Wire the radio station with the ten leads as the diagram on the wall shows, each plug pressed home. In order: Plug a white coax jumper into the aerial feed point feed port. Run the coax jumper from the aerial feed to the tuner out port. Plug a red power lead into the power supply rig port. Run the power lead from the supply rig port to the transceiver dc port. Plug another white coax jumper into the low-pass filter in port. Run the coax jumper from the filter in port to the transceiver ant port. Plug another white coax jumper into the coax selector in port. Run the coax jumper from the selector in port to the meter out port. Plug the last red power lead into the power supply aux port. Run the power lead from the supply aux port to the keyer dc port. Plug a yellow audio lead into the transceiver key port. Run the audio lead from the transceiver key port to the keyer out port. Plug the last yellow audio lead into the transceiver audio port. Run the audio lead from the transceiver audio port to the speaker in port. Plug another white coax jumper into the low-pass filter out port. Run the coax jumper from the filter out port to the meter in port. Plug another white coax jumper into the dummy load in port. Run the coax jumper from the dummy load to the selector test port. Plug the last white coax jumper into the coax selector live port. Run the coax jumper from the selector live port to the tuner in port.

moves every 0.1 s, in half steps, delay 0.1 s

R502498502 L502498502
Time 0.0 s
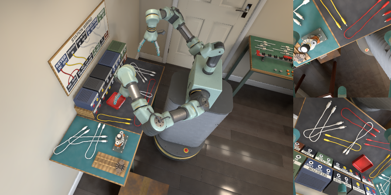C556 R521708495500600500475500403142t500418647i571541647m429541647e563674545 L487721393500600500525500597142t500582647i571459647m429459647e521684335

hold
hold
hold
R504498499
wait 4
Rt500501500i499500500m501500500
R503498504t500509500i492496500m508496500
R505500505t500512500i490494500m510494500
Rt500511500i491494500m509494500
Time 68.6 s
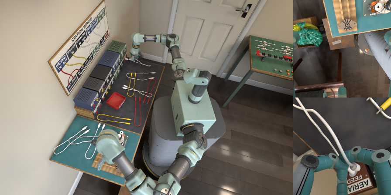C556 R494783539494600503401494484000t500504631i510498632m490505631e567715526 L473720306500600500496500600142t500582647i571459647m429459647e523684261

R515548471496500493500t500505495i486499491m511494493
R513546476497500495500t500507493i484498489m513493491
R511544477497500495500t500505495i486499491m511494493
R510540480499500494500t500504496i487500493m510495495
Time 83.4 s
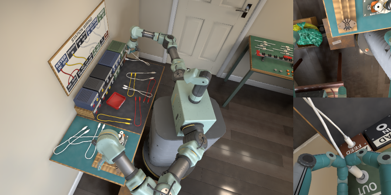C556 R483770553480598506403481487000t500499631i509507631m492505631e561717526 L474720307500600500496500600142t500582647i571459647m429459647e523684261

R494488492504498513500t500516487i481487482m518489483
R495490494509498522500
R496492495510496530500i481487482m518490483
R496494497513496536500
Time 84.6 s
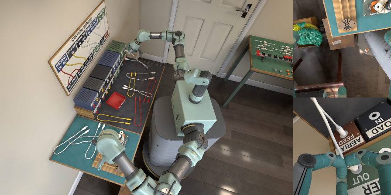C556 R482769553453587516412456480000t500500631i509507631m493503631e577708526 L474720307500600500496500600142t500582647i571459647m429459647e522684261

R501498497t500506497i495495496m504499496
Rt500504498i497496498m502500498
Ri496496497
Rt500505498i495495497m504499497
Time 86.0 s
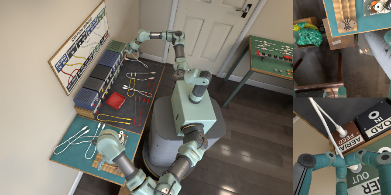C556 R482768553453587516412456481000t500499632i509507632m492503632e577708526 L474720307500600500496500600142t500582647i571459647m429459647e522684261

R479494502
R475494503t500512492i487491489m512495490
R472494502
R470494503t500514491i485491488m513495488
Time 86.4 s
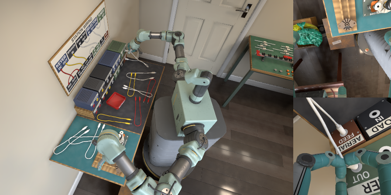C556 R481768554454587516412457481000t500497632i510505632m492501631e575709526 L474720306500600500496500600142t500582647i571459647m429459647e522684261

R500500500500500500500 B500500500
Rt500515490i484492486m514495487
R500500500
Rt500515489i483490485m515493486
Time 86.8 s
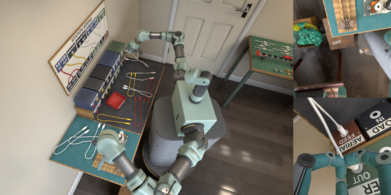C556 R482769554454587516412457480000t500499632i509506632m493502631e576708526 L473720306500600500496500600142t500582647i571459647m429459647e522684261

Ri483489485m516493485
Rt500516488i482489483m516492484
hold
R493494499t500516487i481488482m517492483
R486492498m518491482
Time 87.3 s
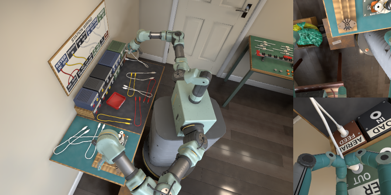C556 R482769554454587516412457480000t500499632i509506632m493503632e576708526 L474720307500600500496500600142t500582647i571459647m429459647e522684261

R483492497t500517486i480487480m518491481
R480490496m519491481
R479490494
R478490495t500516488i482489483m516492484
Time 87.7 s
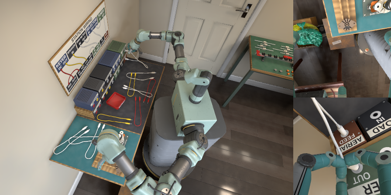C556 R482768554455588516411458481000t500499632i509506632m493502631e575709526 L474720307500600500496500600142t500582647i571459647m429459647e522684261

R478490495t500513491i485491487m514494488
R478492495t500511493i488493490m510496491
R476492496t500509495i491495493m507498494
Rt500507497i495497496m504501497
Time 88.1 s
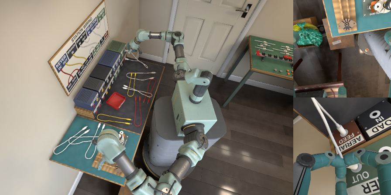C556 R481768554455588517411458480000t500497632i509505632m493501631e575709526 L474720307500600500496500600142t500582647i571459647m429459647e522684262

R476494496t500506498i497499497m502502498
Rt500507498i495498497
Ri494498496m504501497
R484498499t500509496
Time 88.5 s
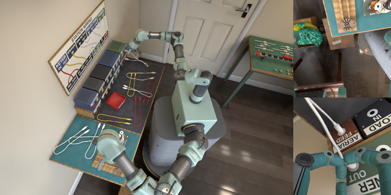C556 R480768553455588516411458480001t500496633i512505633m491503632e574710526 L474720306500600500496500600142t500582647i571459647m429459647e522684261

Ri491497495m506499496
Rt500510494i490497494m506498495
hold
Rt500512493i488496493m508497494
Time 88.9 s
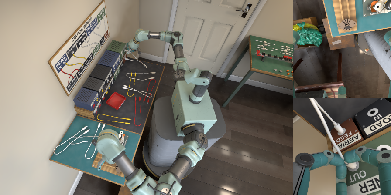C556 R479768553454588516412458480002t500495634i513504633m491503632e574710526 L474720307500600500496500600142t500582647i571459647m429459647e522684261

hold
Rt500513492i487496492m509497493
hold
Ri486495491m510496492
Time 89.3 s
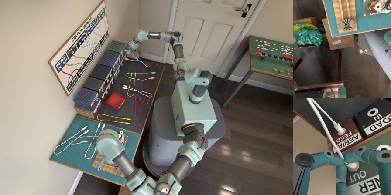C556 R479768554454588516412458480002t500496634i513504633m491503632e574710526 L474720307500600500496500600142t500582647i571459647m429459647e522684261

Rt500514491i485495490m511495491
hold
R501498497t500512491i486495490m510496491
R502496495t500502496i492499495m504500496
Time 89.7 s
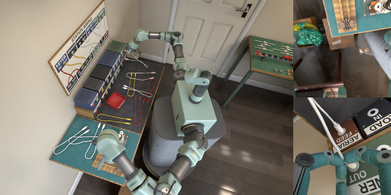C556 R480768553454587516412457480001t500496633i512504632m491503632e574710526 L474720307500600500496500600142t500582647i571459647m429459647e522684261

R501496493496498502500t500489499i501504499m495504500
Rt500484501i505506501m491506502
R503490492t500484501i506507501m491508502
R507484492t500490500i505504501m493508503
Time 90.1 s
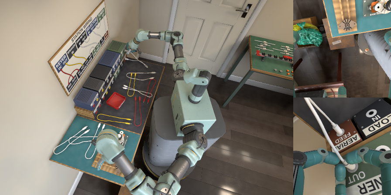C556 R479767553454587514412457480023t500480633i517510632m483508632e575709526 L473720307500600500496500600142t500582647i571459647m429459647e522684261

R516478492499500498500t500498499i502501500m496506501
R529470490498500492500m499502500
R544464481494500483500m501500500
R557464466490502471500m502498500
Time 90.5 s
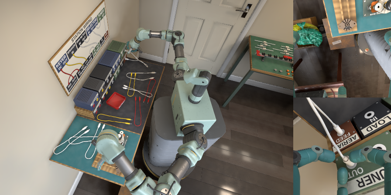C556 R484763550459590513410461481026t500480632i518510632m482511633e577707526 L473720307500600500496500600142t500582647i571459647m429459647e523684261

R556472441489504468500
R542486408489506472500
R526500380490508480500
R514510361492510484500
